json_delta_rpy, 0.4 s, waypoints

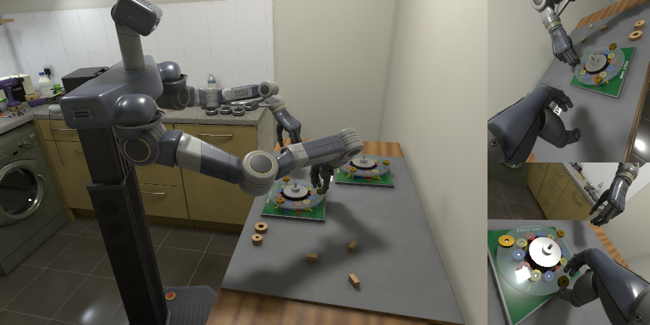R 586 -18 84, 0 0 -100, -31 95 0, 28, tips 15 27 124, 23 70 125, 6 69 125, -10 40 66, -21 39 59. L 504 223 136, 0 0 -100, -64 77 0, 44, tips 16 -17 124, 23 -76 125, 6 -76 125, -9 -40 66, -21 -39 59. Base. Camera 345 -1016 707, -1 89 -45, 100 -2 -6

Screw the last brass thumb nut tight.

{"right": {"position": {"x": -0.3, "y": -0.4, "z": -5.8}, "rotation": {"roll": 0.0, "pitch": -0.1, "yaw": 0.0}, "grip": 0.32, "thumb": {"thumb_x": -0.6, "thumb_y": -3.5, "thumb_z": 1.1}, "index": {"index_x": 0.7, "index_y": -0.3, "index_z": 0.4}, "middle": {"middle_x": 0.0, "middle_y": 0.3, "middle_z": 0.1}, "ring": {"ring_x": -0.2, "ring_y": -0.1, "ring_z": 0.3}, "little": {"little_x": -0.1, "little_y": -0.2, "little_z": 0.7}}, "left": {"position": {"x": 0.0, "y": 0.1, "z": -0.1}, "thumb": {"thumb_x": -0.1, "thumb_y": -0.1, "thumb_z": 0.0}, "index": {"index_x": 0.0, "index_y": -0.2, "index_z": 0.0}, "middle": {"middle_x": 0.0, "middle_y": -0.2, "middle_z": 0.0}, "ring": {"ring_x": 0.0, "ring_y": -0.1, "ring_z": -0.1}, "little": {"little_x": 0.5, "little_y": -0.1, "little_z": -0.4}}}
